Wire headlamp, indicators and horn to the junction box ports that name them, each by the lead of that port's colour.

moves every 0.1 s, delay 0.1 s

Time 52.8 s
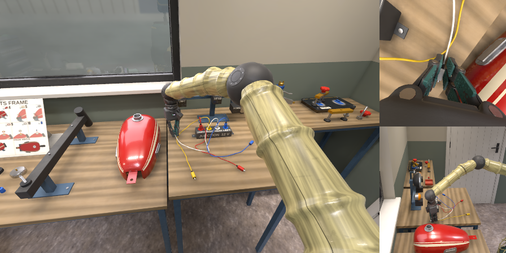C534 R480635444504599489407500462013e541536358

R517460501514501521500
R527463502516501527500e582457481
R532471503515501530500e584468478
R534477503514501530500e582483479
R536478503514501528500e581498480
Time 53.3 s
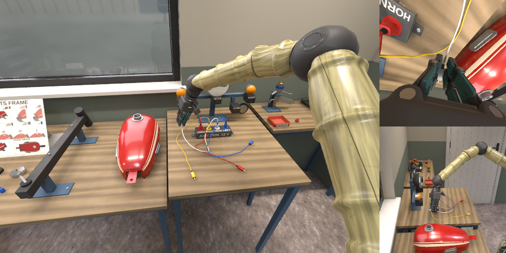C533 R492618446463592514413471460013e573516351

R537479503512501526500e582515482
R536479503509501526500e582531484
R537480503507500526500e579543483
R545481503502500527500e572550482
R555481504495499526500e563554482
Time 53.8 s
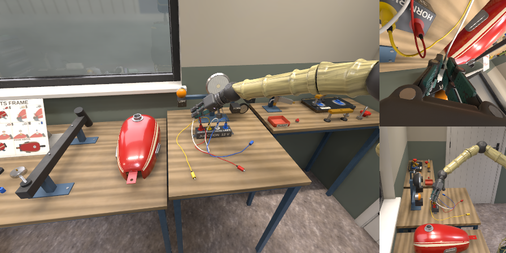C533 R512606448425560529434441454013e615525341

R561487505485497518500
R562496505477494507500
R553500509471492499500
R543502513469492496500
R524504516474493495500
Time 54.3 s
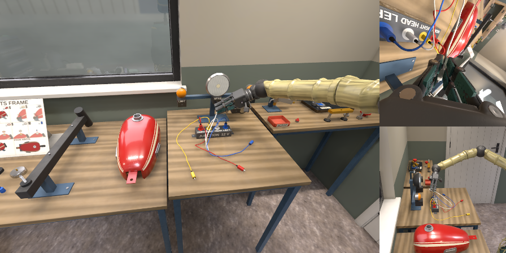C533 R543602452414551502450416478013e629539339

R506505517482494496500
R497502513491496498500
R496500509497499499500
R499499505
hold
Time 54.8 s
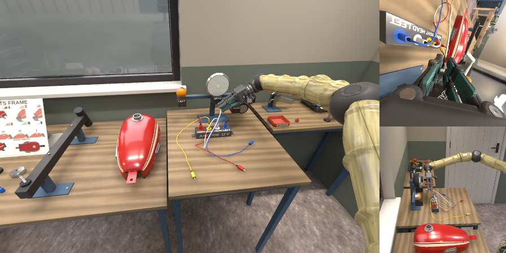C533 R547603458417553484447415494013e610546351

R499501501
hold
hold
hold
R499499501
R498498503
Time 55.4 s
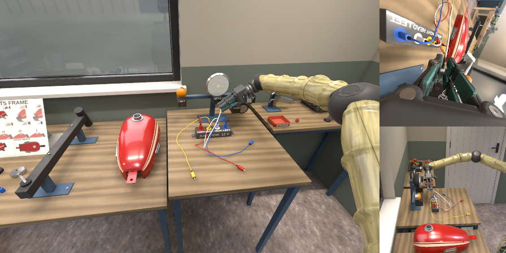C533 R547603459417553485447415494013e610547351

R497498504
R497499504
R498499505
R498499505
R499499505
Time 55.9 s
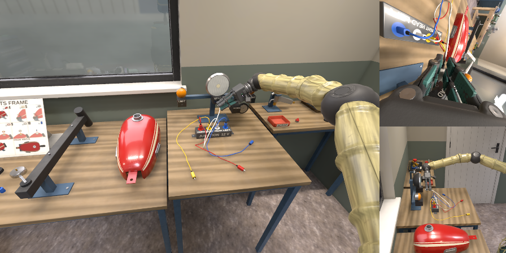C533 R545603461417553484447415494013e607548353

R499499506
R499499506
R499500505
R500500505
R500499506
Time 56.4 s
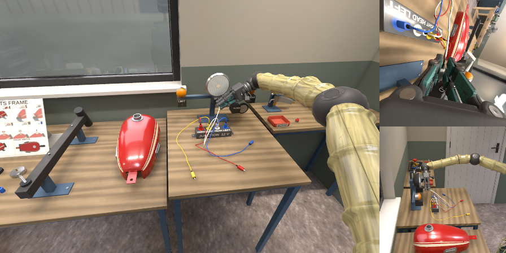C533 R545602464417553484447415494013e603551355

R500499507
R500499508
R500499510
R499500512
R499500511
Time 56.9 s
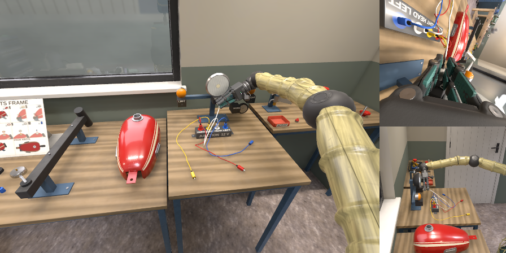C533 R545602466417553482447415494013e598554358

R500500501501502500500
hold
hold
hold
hold
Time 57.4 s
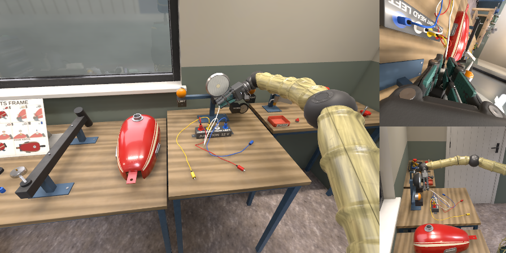C533 R545602466417553483447415494013e599554357

hold
R500500499501501501500
R500500498
R500499498500501500500
R500499498
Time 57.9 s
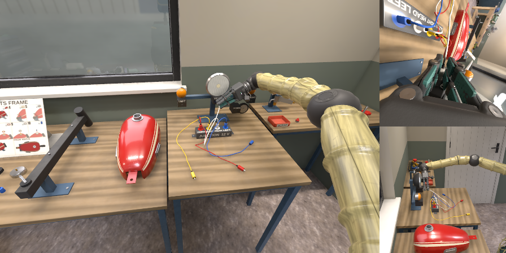C534 R545602466416553485448415494013e600553356

hold
hold
R500499499
hold
hold
R500499499
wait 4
R500499499500500500513
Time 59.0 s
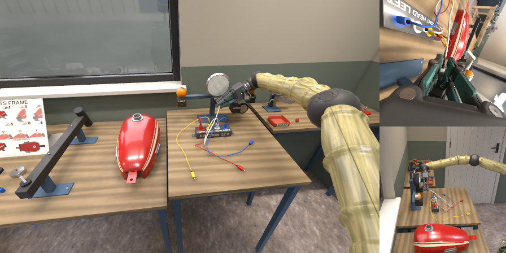C534 R545602466416553485447415494013e601553356

hold
hold
hold
R502498500
R512492498500501499500
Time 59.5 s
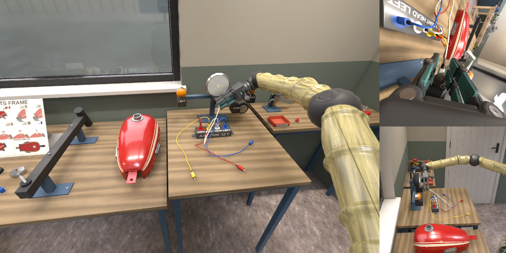C533 R545602466416553485447415494026e601552356

R522487496501504496500
R524488491501511491500e535464477
R521492487500517486500e545457467
R519494482500521485500e547455460
R518497477500525486500e547456455
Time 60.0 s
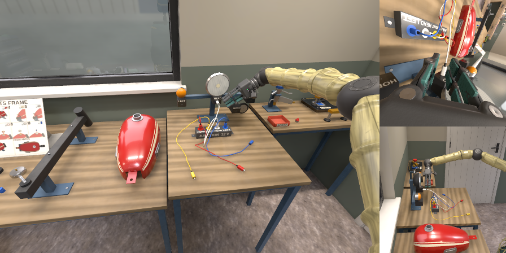C533 R555598463422563497437422503026e614539347

R519500472500528487504e546462452
R519501469500530489500e540465452
R518506468499530490504e526464457
R516513468497527488500e500453468
R516519467493524485505e472442480
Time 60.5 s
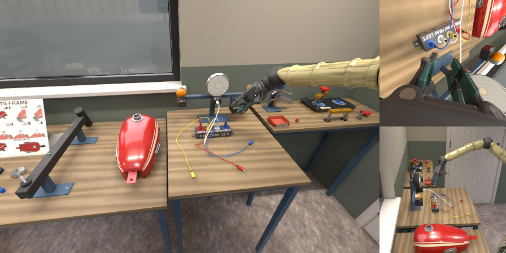C533 R565599448447578533432438539034e636518322

R520525462487517482500e455443492
R524532458482510479500e449455503
R525538460477504478503
R521541466474501481500
R511538480478500487500
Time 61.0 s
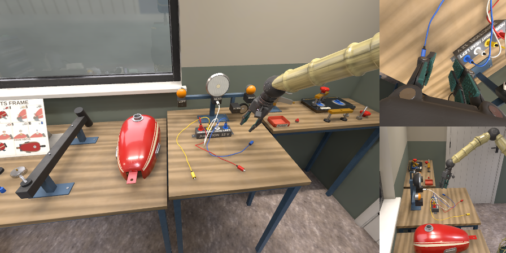C533 R578614427485596521432474568043e617494319

R504532492485499493500
R501522499492499497500
R500511502
R500504501
hold
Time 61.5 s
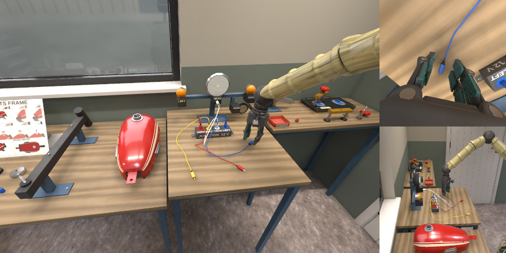C534 R581629422497600498429499571043e607500329

hold
hold
R499505501500500500497
R499510502499499500482e502509506
R499516502e502512508
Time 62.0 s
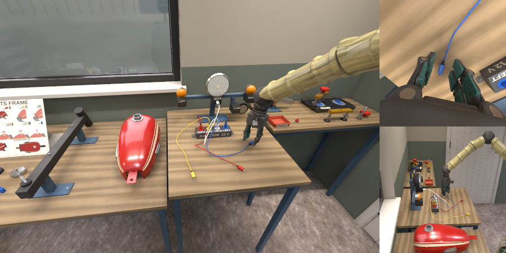C533 R581631422497600498429499571036e607501330

R500519502e500512508
R499515501
R499510500
R499506500
hold
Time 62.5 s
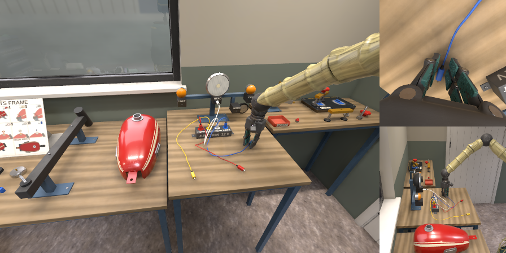C533 R581638423497600497429500570025e607505334

R500504500
R500504500500500500490
R500504500500500500490
R500504500499500501490
R500503500499500501486
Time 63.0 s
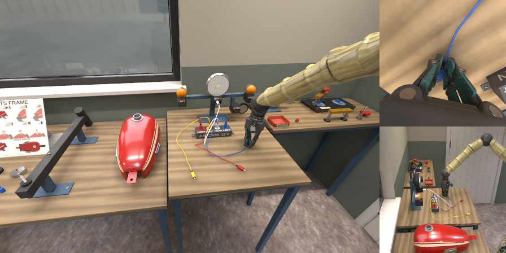C533 R581638423498600498429500570014e606505334

hold
hold
hold
hold
R500490500
R497475501502499500500
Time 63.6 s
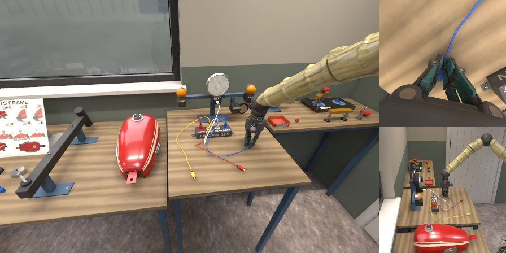C533 R581638423498600498429500570013e606505334

R486458504511496499500e494469479
R472450507519492497500e485458473
R458455511522488497500e475460477
R449465514521485497500e468468484
R446471516519483497500
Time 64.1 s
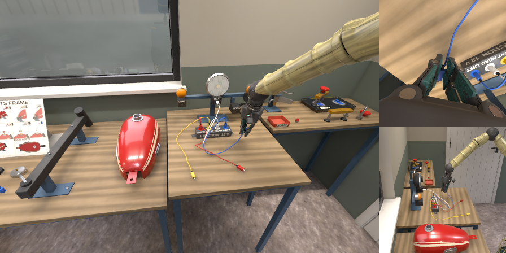C533 R570618427499598521421487560013e600489324

R445471515517483498500
R444471514512483500500
R442474514506482502500
R441483515499480505500e526525517
R440489516493479508500
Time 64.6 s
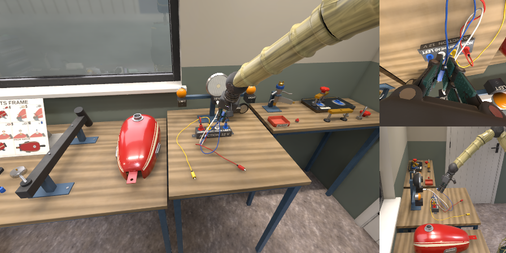C533 R539602434490589544406477527013e587481321

R441495516488478512500e526553538
R441499516483476515500e505555543
R443502518481476518500e489559546
R450504520481479519500e476560545
R467506521484485516500e472553537
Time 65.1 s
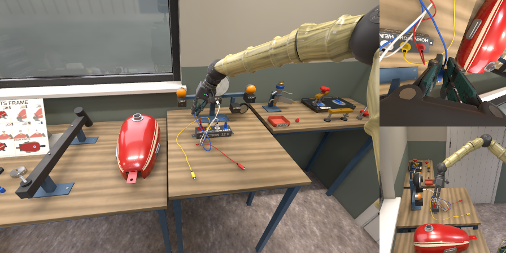C533 R507599443459590511409459495013e591507341

R481505520489491511500e476544528
R491503514494496506500e485529517
R497502510
R500500505
hold
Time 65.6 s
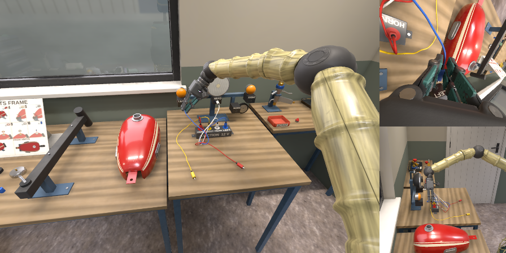C534 R496601452444582487419443490013e580526354

hold
hold
R500500501
R499500502
R497501504
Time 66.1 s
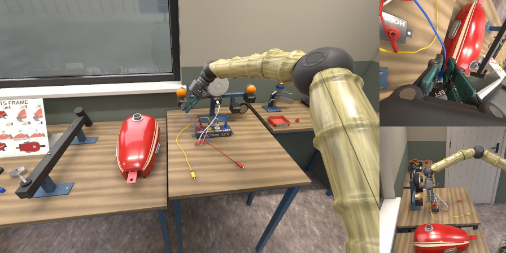C533 R496602452444582488419443490013e580527354

R497501505
R497502504
R497502504
R497501504
R497501504
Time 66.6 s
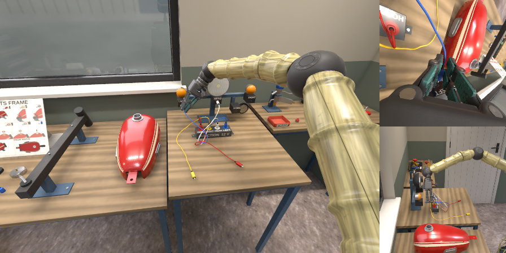C533 R495602455444582488419443490013e577529356

R497501505
R499500506
R499500506
R499499505
R500500506
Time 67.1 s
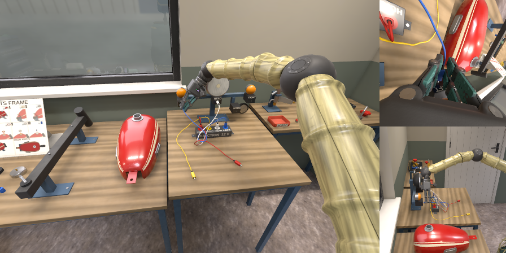C533 R494603458444582487419443490013e574532357

R500500507
R499500508
R499500509
R499500509
R499500511
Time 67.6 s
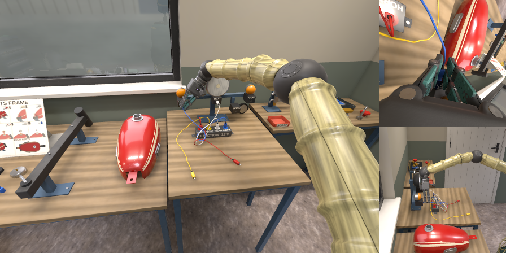C533 R494603460444582486419443490013e571534359

R500502501500500500500
R500500501501501501500
hold
R500500501
hold
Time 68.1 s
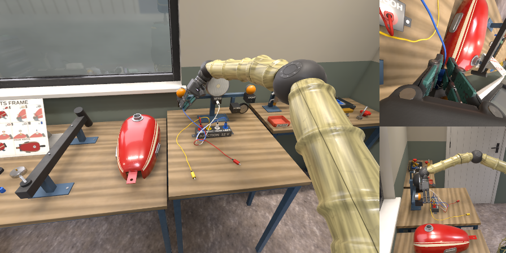C533 R494603460444581486419442490013e571534359

hold
R500499501501501500500
R501499499
R501499498
hold
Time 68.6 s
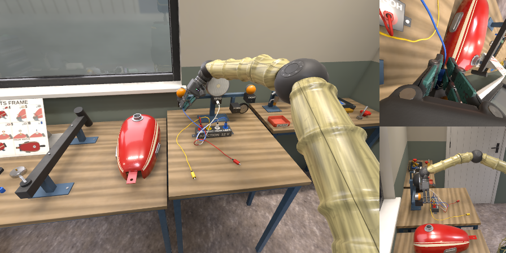C534 R494603460444582487419442490013e572534358

hold
R500499499
hold
hold
hold
R500499500
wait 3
R500499499500500500513
hold
hold
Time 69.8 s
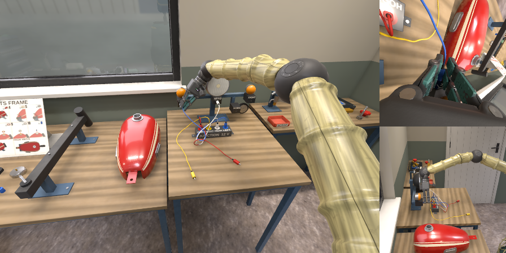C533 R494603460444582487419442490015e572533358

R500500500
R502498500
R509489498
R517480495501502499500
R522479489505511494500
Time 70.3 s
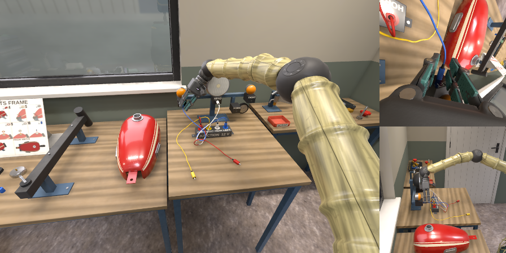C534 R495601459444582487419442490026e573532357

R524484483507520490500
R524490476506526489500
R523497474504530490500
R523500474503532492500
R523500473502532495503
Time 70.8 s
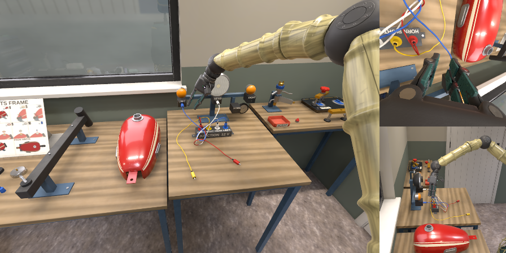C533 R508594450457589515413455519026e582502340

R523499473503532497500
R523500473504532499505
R523500472503532501500
R523499471501532503500
R524499471499532505500
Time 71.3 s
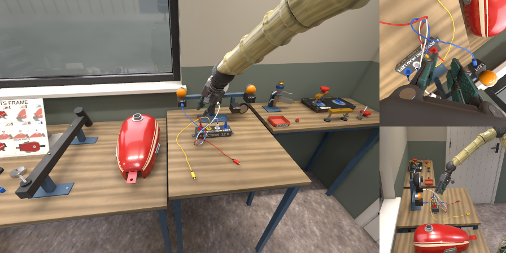C533 R521595435477588541438454564031e566475318

R524500471498532506505
R523501471496531507500
R522503471493530508503e475489481
R522508471490530509500
R522514472488529509500
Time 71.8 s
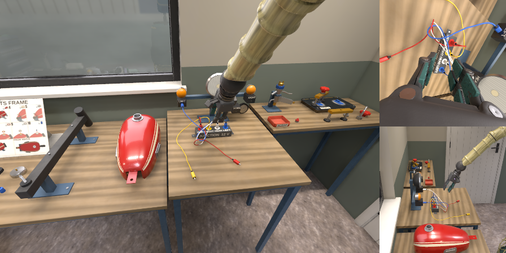C533 R534595419492589545492454588040e548464303

R521519472488529509500
R520523473487529508500
R520525473487529506500
R518529474486529505503
R516536477484527504500
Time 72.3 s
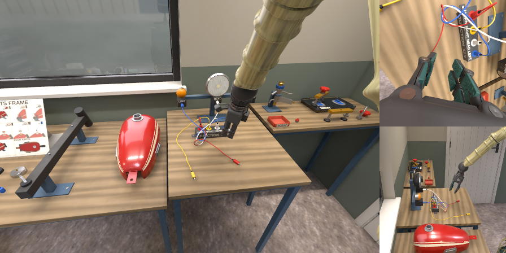C533 R547605403498596528548477584040e537465303

R514542482483523504500e487526532
R508541489487515503500e497525532
R504534495493507501500
R501522497497502500500
R501511498
